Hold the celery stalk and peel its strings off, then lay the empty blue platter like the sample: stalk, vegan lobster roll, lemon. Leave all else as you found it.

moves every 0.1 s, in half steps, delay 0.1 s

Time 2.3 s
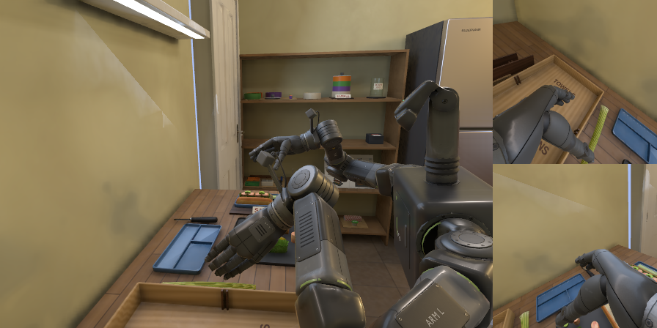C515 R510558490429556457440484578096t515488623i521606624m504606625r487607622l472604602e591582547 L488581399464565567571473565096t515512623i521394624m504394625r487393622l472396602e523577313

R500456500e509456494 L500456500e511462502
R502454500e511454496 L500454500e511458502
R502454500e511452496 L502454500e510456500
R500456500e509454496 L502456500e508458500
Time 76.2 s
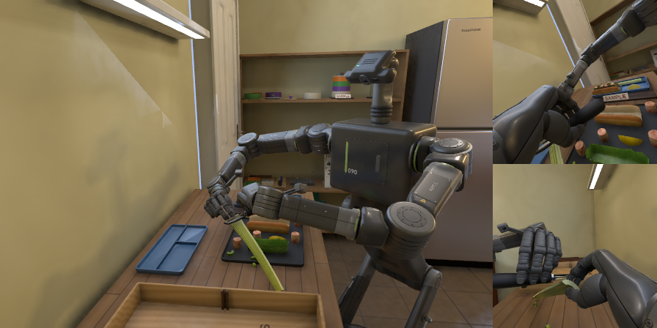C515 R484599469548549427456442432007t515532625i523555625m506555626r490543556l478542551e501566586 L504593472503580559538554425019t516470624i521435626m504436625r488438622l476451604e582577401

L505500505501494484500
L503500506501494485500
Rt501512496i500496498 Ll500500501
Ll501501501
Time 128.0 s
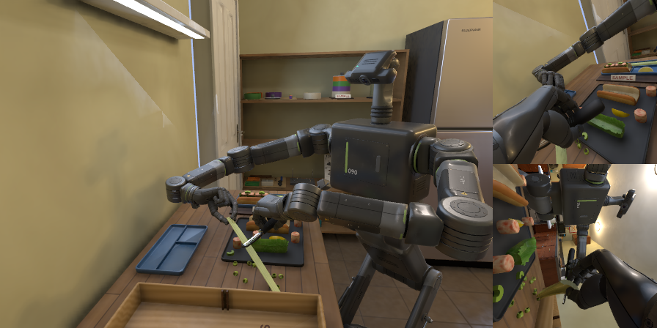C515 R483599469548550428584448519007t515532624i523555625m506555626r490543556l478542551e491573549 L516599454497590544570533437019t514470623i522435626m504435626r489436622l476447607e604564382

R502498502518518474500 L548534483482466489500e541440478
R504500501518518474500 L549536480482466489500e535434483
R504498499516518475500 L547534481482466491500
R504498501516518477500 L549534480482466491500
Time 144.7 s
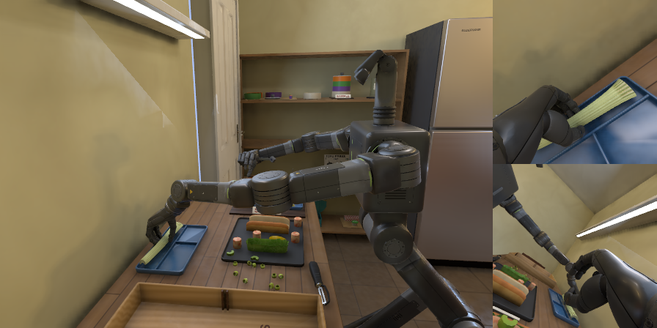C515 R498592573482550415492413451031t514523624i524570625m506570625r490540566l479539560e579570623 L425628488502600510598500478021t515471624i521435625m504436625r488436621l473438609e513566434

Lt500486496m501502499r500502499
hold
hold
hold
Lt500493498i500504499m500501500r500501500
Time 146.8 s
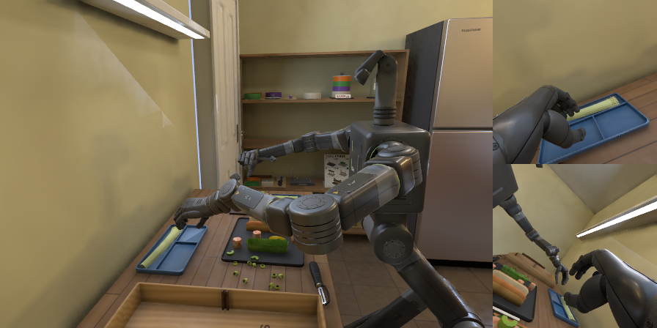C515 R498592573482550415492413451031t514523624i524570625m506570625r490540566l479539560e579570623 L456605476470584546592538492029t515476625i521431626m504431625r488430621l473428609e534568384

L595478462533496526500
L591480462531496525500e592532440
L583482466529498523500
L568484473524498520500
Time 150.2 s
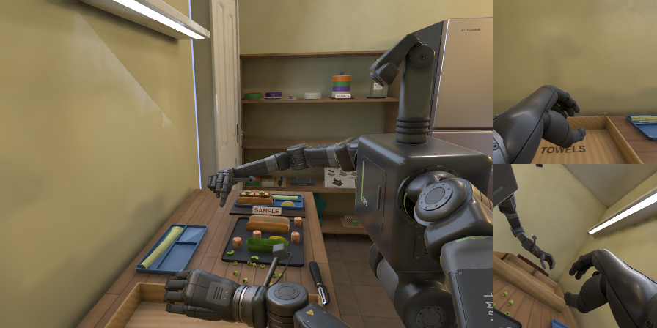C515 R475592490490550414497413450031t514523624i524570625m506570625r490540566l479539560e550570547 L466599383445557561580558517029t515475625i521431626m504431625r488430621l473428609e554577292

hold
hold
hold
hold
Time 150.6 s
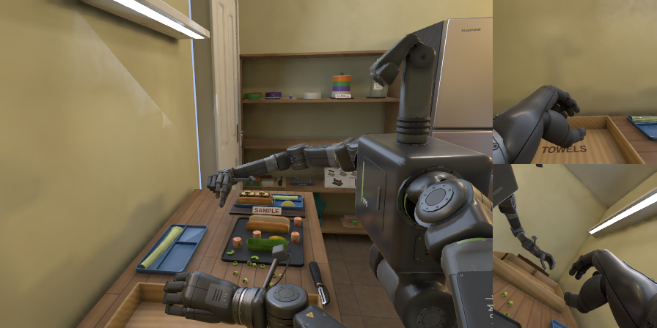C515 R475592490490550414497413450031t514523624i524570625m506570625r490540566l479539560e550570547 L465599382445557561580558517029t515475625i521431626m504431625r488430621l473428609e554577292

R500498500
R496494499498504500500
R489488498496508503500
R484484499494512503500
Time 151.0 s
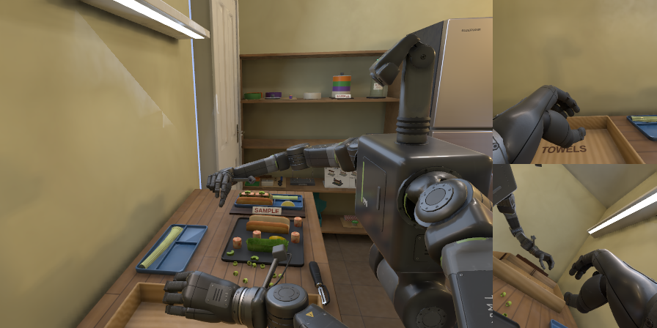C515 R474591490488549414496413451031t514523624i524570625m506570625r490540566l479539560e550570547 L465599382445557561580558517029t515475625i521431626m504431625r488430621l473428609e554577292

R476478501491518504500
R468472504489524504500e509494506
R461468507487530505500e512492508
R455464511487534505500e512492508
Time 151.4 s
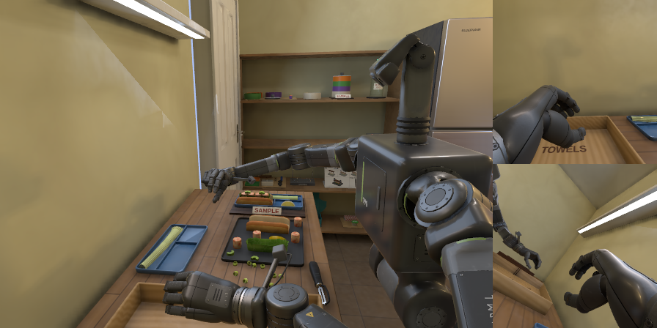C515 R468587490476543413493410457031t514523624i524570625m506570625r490540566l479539560e551570547 L465599382445557561580558517029t515475625i521431626m504431625r488430621l473428609e554577292

R450464516486538503500e518494509
R445462523486542501500e518494509
R443466531485546497500e520494510
R444470537486550490500e523494512
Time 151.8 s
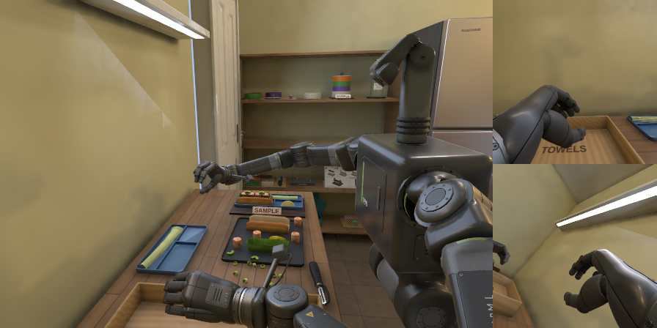C515 R455579495450534421482406471031t514523624i524570625m506570625r490540566l479539560e555568549 L465599382445557561580558517029t515475625i521431626m504431625r488430621l473428609e554577292

R445480545487552484500e523492512
R450490550488552480500e523490512
R456506555491550473500e525492512
R464520556493548465500e525492512
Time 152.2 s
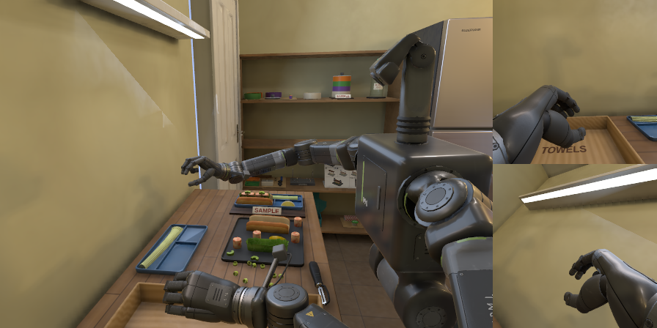C515 R444577506430537439462408488031t514523624i524570625m506570625r490540566l479539560e559567552 L465599382445557561580558517029t515475625i521431626m504431625r488430621l473428609e554577292

R474532554494544458500e527492511
R485546548497538454500e524492510
R496554542501532449500e520490508
R506556533502526445500
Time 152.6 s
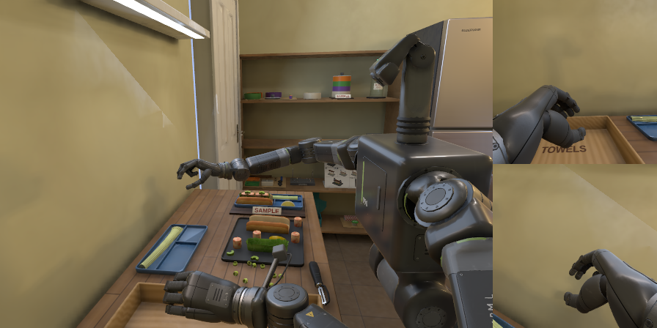C515 R440586516430557457435424505031t514523624i524570625m506570625r490540566l479539560e563565553 L465599382445557561580558517029t515475625i521431626m504431625r488430621l473428609e554577292

R517556523501518443500e511496502
R526552518501512443500e509502502
R532544508501504443500e500500500
R539536503504496444500e496498499
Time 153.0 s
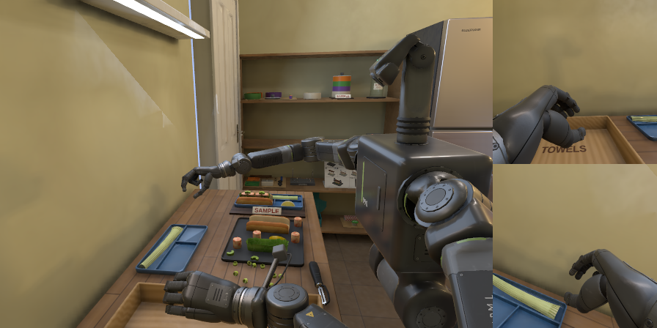C515 R446598520454580462412454511031t514523624i524570625m506570625r490540566l479539560e565565554 L465599382445557561580558517029t515475625i521431626m504431625r488430621l473428609e554577292

R546526495504486448500e493502497
R555516490506478454500e493504497
R563508486506470458500e493504497
R572500482507462462500e491502498
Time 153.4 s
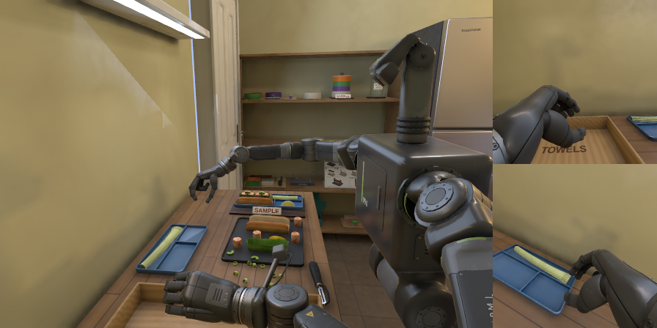C515 R457602518487591461401485498031t514523624i524570625m506570625r490540566l479539560e564565554 L465599382445557561580558517029t515475625i521431626m504431625r488430621l473428609e554577292

R580494481508452466500e493504497
R586488480507444470500e493502497
R588482481506438477500e498502498
R589478485503436483500e496502499
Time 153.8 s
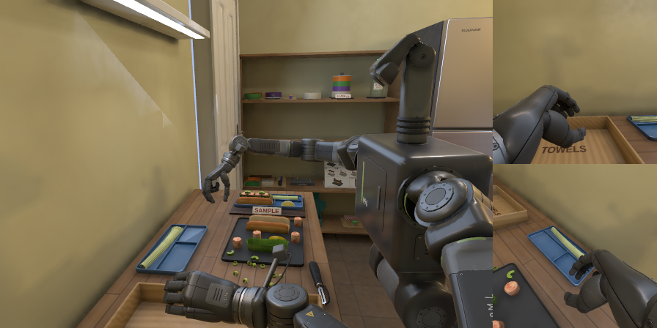C515 R475601515519592467407505462031t515523624i524570625m506570625r490540566l479539560e563565553 L465599382445557561580558517029t515475625i521431626m504431625r488430621l473428609e554577292

R588474491500434488500e500502500
R585472496499434492500
R579470499497438494500
R572470503493442497500
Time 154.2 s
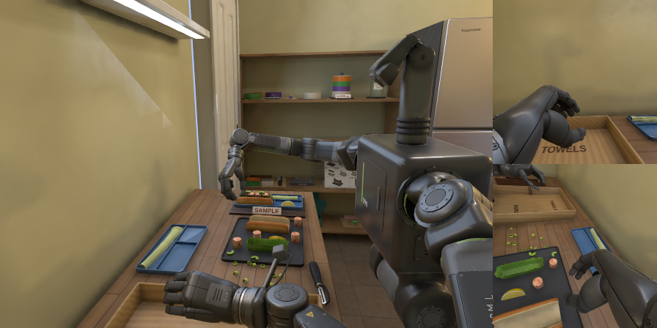C515 R490596514535591477429509430031t514523624i524570625m506570625r490540566l479539560e563565554 L466599382445557561580558517029t515475625i521431626m504431625r488430621l473428609e554577292

R564470506492446500500
R556472508492450500500
R547476509492458501500e498504498
R538480509492464501500e500506498
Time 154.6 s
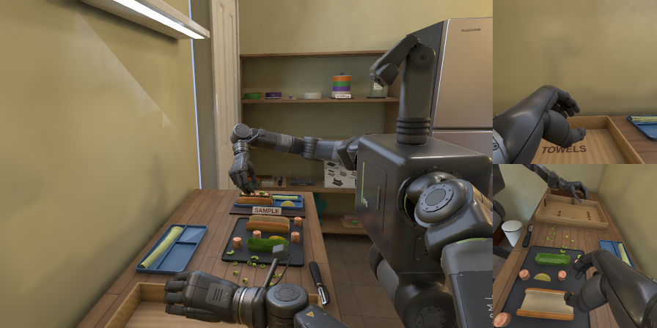C515 R504590516541590487462504408031t514523624i524570625m506570625r490540566l479539560e564565554 L466599382445557561580558517029t515475625i521431626m504431625r488430621l473428609e554577292

R530484509494472501500e498504498
R523488504496480499500
R515490503498486498500
R508494500498492500500
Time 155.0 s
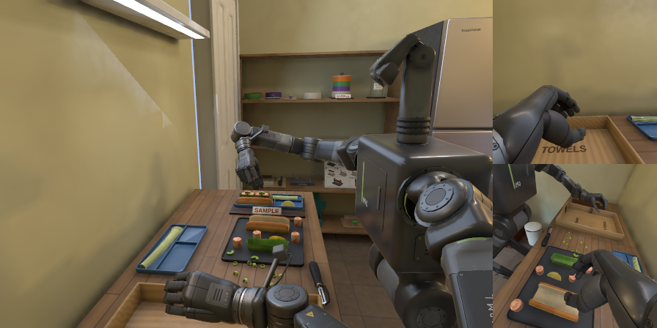C515 R509588517543590490476501403031t514523624i524570625m506570625r490540566l479539560e564565554 L466599382445557561580558517029t515475625i521431626m504431625r488430621l473428609e554577292

hold
hold
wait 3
R498500500
hold
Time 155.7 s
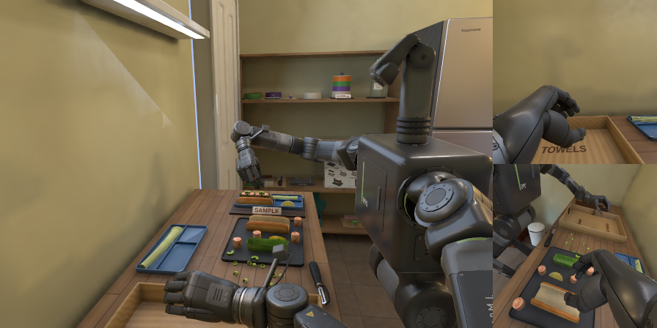C515 R509588517542590490478500403031t514523624i524570625m506570625r490540566l479539560e564565554 L466599382445557561580558517029t515475625i521431626m504431625r488430621l473428609e554577292

hold
hold
R500506498t501497500i500503500m500503500
R500520500t501492500i500509500m500509500
R498542500t500487500i500514500m500514500
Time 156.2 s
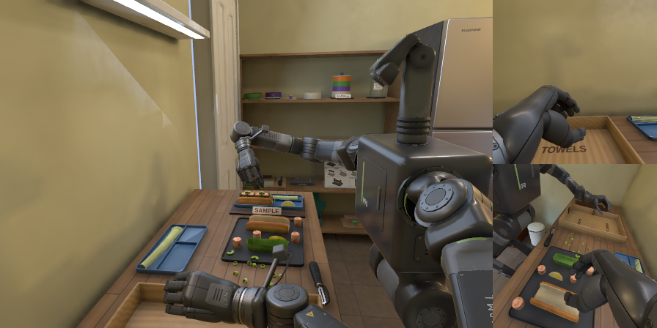C515 R509589517542590490478500403035t515522624i524572625m506572625r490540566l479539560e564566554 L466599382445557561580558517029t515475625i521431626m504431625r488430621l473428609e554577292

R496558503500498500500t500484500i500516500m500516500
R496568503t500482500i500517500m500517500 L500498498
R496566503t500485500i500513500m500514500
R496552503i500508500
